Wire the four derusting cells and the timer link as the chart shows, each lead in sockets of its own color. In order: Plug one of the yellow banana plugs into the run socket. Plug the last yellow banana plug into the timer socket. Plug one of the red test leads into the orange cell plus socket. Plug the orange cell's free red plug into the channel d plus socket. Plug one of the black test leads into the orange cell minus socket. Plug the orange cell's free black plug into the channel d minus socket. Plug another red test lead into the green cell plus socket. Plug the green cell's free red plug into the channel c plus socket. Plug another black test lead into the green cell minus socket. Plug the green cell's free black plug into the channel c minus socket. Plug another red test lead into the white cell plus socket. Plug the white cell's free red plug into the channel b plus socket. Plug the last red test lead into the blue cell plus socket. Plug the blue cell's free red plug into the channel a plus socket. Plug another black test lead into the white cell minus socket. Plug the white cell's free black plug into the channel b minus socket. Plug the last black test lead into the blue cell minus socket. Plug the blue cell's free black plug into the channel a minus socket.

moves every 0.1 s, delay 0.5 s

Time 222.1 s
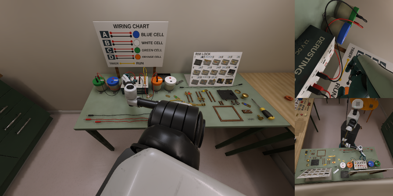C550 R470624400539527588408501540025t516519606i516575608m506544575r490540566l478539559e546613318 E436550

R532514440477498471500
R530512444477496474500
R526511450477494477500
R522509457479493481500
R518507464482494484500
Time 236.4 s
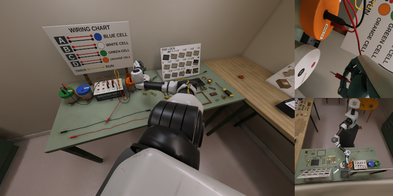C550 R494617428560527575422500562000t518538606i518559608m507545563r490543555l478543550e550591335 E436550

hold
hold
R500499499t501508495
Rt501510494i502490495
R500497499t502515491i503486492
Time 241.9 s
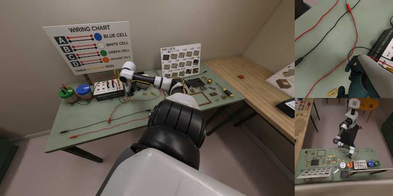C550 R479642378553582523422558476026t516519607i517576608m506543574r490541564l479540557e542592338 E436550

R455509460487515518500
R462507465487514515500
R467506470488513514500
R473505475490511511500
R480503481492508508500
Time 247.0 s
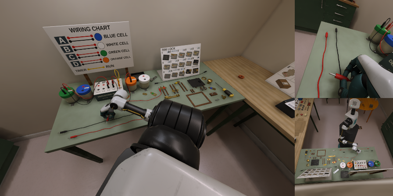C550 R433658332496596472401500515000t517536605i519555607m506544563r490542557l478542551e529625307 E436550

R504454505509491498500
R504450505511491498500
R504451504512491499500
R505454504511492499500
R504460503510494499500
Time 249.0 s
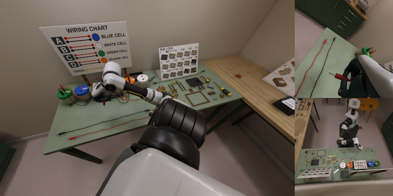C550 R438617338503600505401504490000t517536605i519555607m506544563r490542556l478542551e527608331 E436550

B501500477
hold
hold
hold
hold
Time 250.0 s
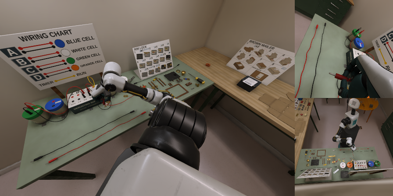C550 R438617338503600505401504490000t517536605i519555607m506544563r490542556l478542551e528608330 E436550

E603500
E602500
E579500
hold
hold
hold
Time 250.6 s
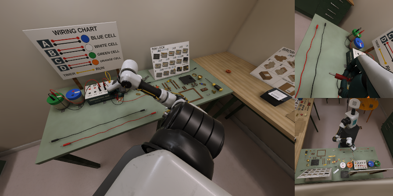C550 R463617349504600504401504512000t517536605i519555607m506544563r490542556l478542551e549608322 E448550

hold
hold
hold
hold
R500494506504504500500
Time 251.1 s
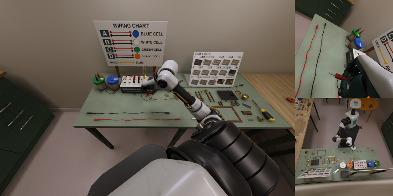C550 R504617355505600503410504543000t517536605i519555607m506544563r490542556l478542551e576608302 E467550

R501489514508508500500
R503482521512514500500
R505477525514518499500
R510470528517523500500
R515464528519527501500
R523457525521533501500
R530453520521536502500
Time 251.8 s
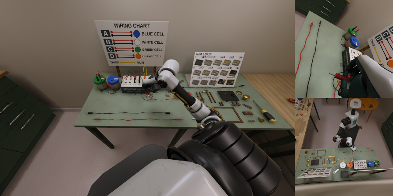C550 R505615359505599509413500550000t517536605i519555607m506544563r490542556l478542551e576609301 E468550

R536452513519537501500
R541452509518536500500
R545454506516532496500
R547455506515527492500
R546456509512521488500
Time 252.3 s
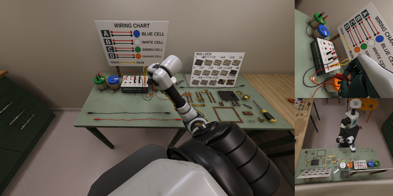C550 R513599372513594533442480579000t517536605i519555607m506544563r490542556l478542551e561616302 E468550

R544456512511516486500
R541454515509512485500
R538452517508508485500
R535449518508506486500
R531447519509504489500
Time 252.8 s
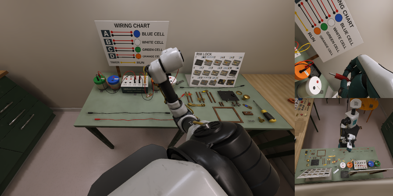C550 R534577378537582545485458589000t517536605i519555607m506544563r490542556l478542551e548616307 E468550

R527445518510503492500
R523443517511502495500
R518440514514500498500
R511438510516497501500
R500437502519493501500
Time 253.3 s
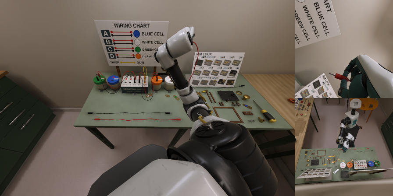C550 R554555386561564547488449585000t517536605i519555607m506544563r490542556l478542551e560603317 E468550

R488439494521489501500
R475444483521485500500
R465451475520483501500
R458461467519481503500
R455469464516480508500
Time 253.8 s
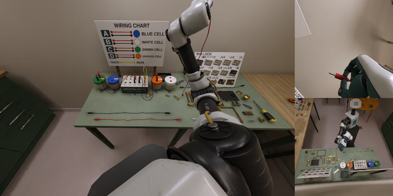C550 R564527394563550559486432572000t517536605i519555607m506544563r490542556l478542551e567588324 E468550

R454478463511479515500
R453485464506478523500
R450491469499477527500
R448495475494477527500
R444495479491475524500
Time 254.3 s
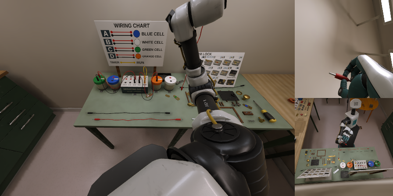C550 R550504385543528586474413542000t517536605i519555607m506544563r490542556l478542551e563584328 E468550

R443494481490475520500
R443491482490475515500
R442489482491475512500
R441487482493476509500
R444487484495478507500
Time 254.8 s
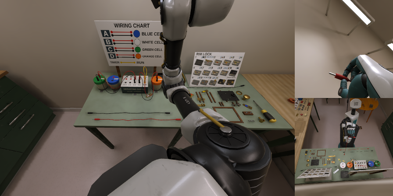C550 R525499371497534594497406533000t517536605i519555607m506544563r490542556l478542551e531583333 E468550

R461490488497485505500
hold
hold
R502498499501500500500
hold
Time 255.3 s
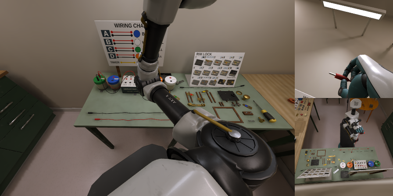C550 R496495363453541578501412547000t517536605i519555607m506544563r490542556l478542551e501572329 E468550

hold
R476496493498491502500
R454495489496482504500
R440502488492477507500
R443514491488478508500
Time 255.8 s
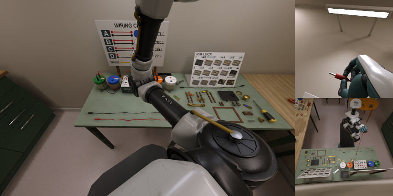C550 R489494361445540573500412548000t517536605i519555607m506544563r490542556l478542551e494570326 E468550

R458533496482484507500
R476548500478491506500
R495557503477500503500
R509558505479507500500
R523553507485514496500
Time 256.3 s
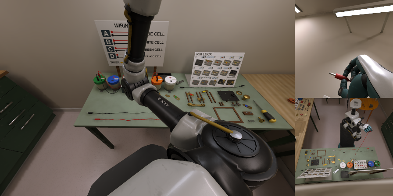C550 R472494358428541556494416554000t517536605i519555607m506544563r490542556l478542551e488570322 E468550

R532548509491519491500
R540542510495522486500
R543539510497523482500
R544538508497523480500
R542541507496521478500
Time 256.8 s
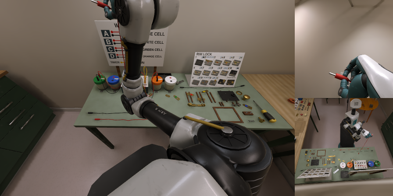C550 R466519359422551537496438578000t517536605i519555607m506544563r490542556l478542551e487585314 E468550

R538545505493519478500
R535549506491516478500
R531552507489513479500
R529553509489510478500
R527553513490507477500
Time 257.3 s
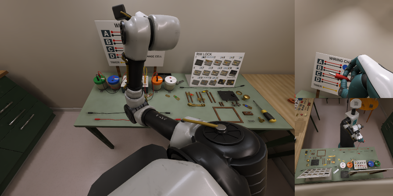C550 R487541365454570554511444582000t517536605i519555607m506544563r490542556l478542551e489596309 E468550

R527552517492504475500
R527549523494500473500
R528546529496496470500
R529542535498491468500
R530537539499487467500
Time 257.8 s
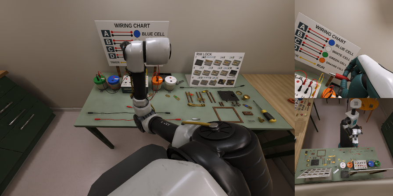C550 R504566369494587548511453587000t517536605i519555607m506544563r490542556l478542551e499609304 E468550

R531530543501483466500
R532524546502480465500
R534519548503478465500
R535515547504478466500
R536512546505478468500
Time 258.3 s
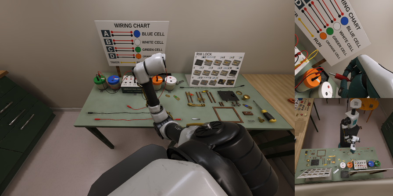C550 R519589382533584542485460591000t517536605i519555607m506544563r490542556l478542551e523621300 E468550

R537511544506479470500
R536513540507481473500
R533518533507485479500
R523525522505490486500
R512528511503495493500
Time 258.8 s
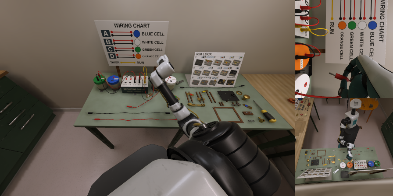C550 R536599405558555560440480577000t517536605i519555607m506544563r490542556l478542551e555619301 E468550

R503526503
R499521499
R498511498
hold
hold
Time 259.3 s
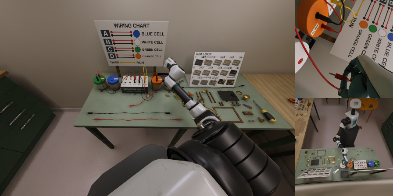C550 R551608422557529577419500559000t517536605i519555607m506544563r490542556l478542551e573610301 E468550

hold
hold
hold
hold
R499497499
hold
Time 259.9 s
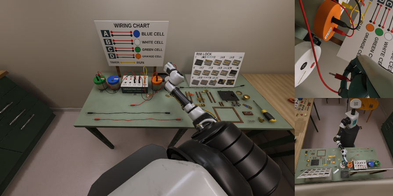C550 R552616422556528578419500558000t517536605i519555607m506544563r490542556l478542551e572613299 E468550

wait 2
R502512500498500506500
R504526501497500511500
R505531501497500509500
R502524500
R500515499
R498510499
R499504499
R499501499
hold
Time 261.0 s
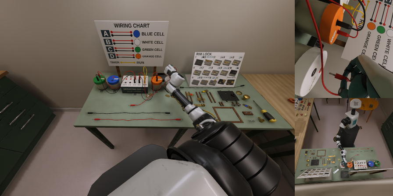C550 R553623423553535577419494559000t517536605i519555607m506544563r490542556l478542551e572614298 E468550

hold
R500502499
R500503499
hold
hold
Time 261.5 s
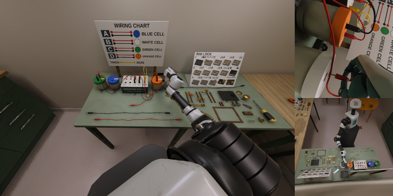C550 R553628423553535577419494558000t516536605i519555607m506544563r490542556l478542551e570615297 E468550

R500495499
R500489499
R500489499500500500500
R500492499
hold
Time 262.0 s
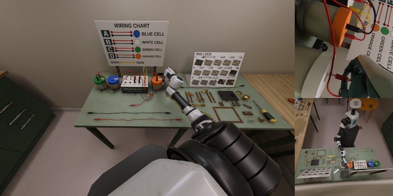C550 R553628424553535577419494558000t516536605i519556607m506544563r490542556l478542551e570615297 E468550

hold
hold
R499500501
R500502503500500501500
R500505502
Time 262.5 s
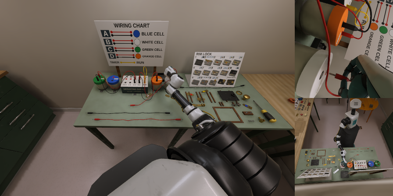C550 R553626423553536577419494558000t517536605i519555607m506544563r490542556l478542551e571614297 E468550

R499506500
R499505499
hold
hold
R500497499
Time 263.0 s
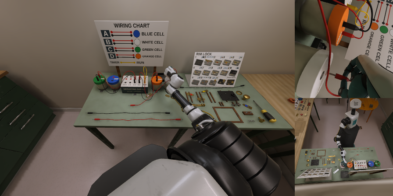C550 R553627424553536577419493558000t517536605i519555607m506544563r490542556l478542551e571614298 E468550

R500493499501500500500
R500491498505501499500
R500489496510501498500
R499492495513501498500
R498496496512500498500
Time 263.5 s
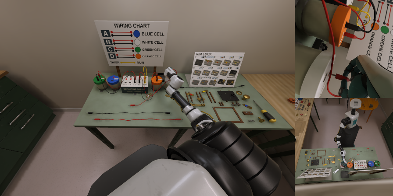C550 R553628424552536577419493558000t516536605i519556607m506544563r490542556l478542551e570615298 E468550

R497500497510500499500
R498501498507500499500
hold
hold
hold
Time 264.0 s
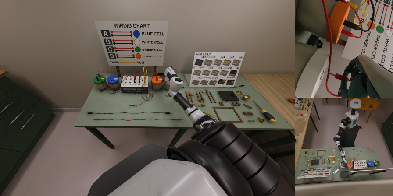C550 R553625423554525580420487558000t517536605i519556607m506544563r490542556l478542551e572614296 E468550

R499497499
hold
R499499499500499501500
R499502498
R499506498
R499506498
hold
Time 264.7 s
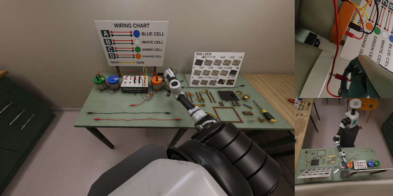C550 R553626423554519582420484557000t517536605i519555607m506544563r490542556l478542551e574613296 E468550

R499499499
hold
hold
R499500499t502517490i503483489m500501500r500501500
R498503499t503518489i504482488
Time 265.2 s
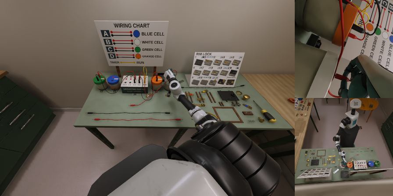C550 R553628423554519582419483557000t517536605i519555607m506544563r490542556l478542551e574613296 E468550

R498507498t503518489
R499512497
R500516497500501500500i504481487
R500517497
R499516497t505517490
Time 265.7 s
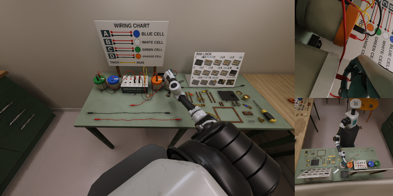C550 R553629423554519582419483557000t516537605i519556608m506545563r490543556l478542551e574613297 E468550

R499515497
hold
R500512497
hold
hold
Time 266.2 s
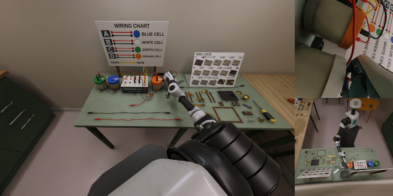C550 R553632423554518582420482557000t512538604i519556608m506545563r490543556l478542551e573614298 E468550

hold
R500506498t504509496i502489494
R500503499t500501500i500499500
R500501499t500498500i500502500
R499499499t501495500i500503499
R499496499t501495501i500502499
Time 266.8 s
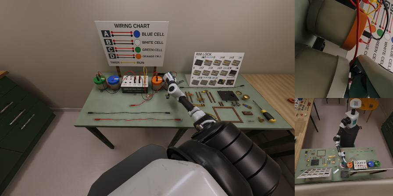C550 R553634423554518582420481557000t512538604i519556608m506545563r490543556l478542551e573614298 E468550

R498493498t500497500
R498489498498500498500t500501500
R498485498495500497500t501501500i500502500m500500501r500499501l500500501
R498484499494500496500t503500501m500499505r500498503l501498503
R498484499493500496500t504499502m500498507r500499503l500499503
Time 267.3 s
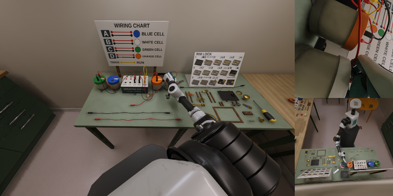C550 R553635423554519582420482557002t511536604i518559608m506545563r490543556l478542551e573614297 E468550

R499484500493500495500t504499502m500498508r500498506l501498505
R498483500492500495500t503499501m500500506r500499505l500499503
R498486500492500496500m500500504r500500504l500500503
R497491499r500500502l500500502
Rm500500502r500500502
